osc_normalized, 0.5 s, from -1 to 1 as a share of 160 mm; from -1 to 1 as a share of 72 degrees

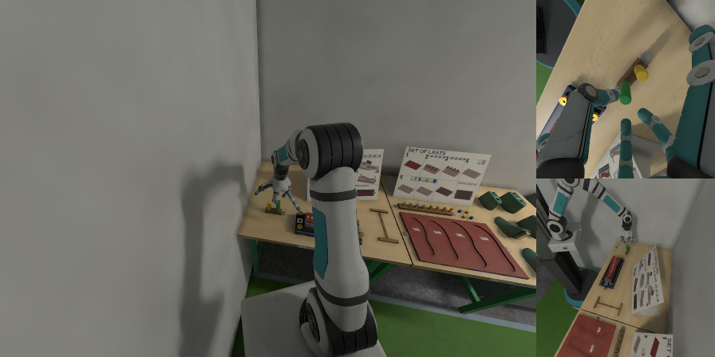R 591 -21 930, 0 0 -100, 78 -63 0, 41, tips 0 -29 146, 110 -36 130, 16 23 147, -16 24 146, -117 -38 125. Base. Camera 23 168 1634, 70 -16 -69, -23 -97 0

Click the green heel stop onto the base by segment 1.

[0.001, -0.009, -0.099, 0.000, 0.000, 0.000, 0.48, 0.000, 0.000, 0.000, 0.000, 0.000, 0.000, 0.000, 0.000, 0.000, 0.000, 0.000, 0.000, 0.000, 0.000, 0.000, 0.000, 0.000, 0.000]
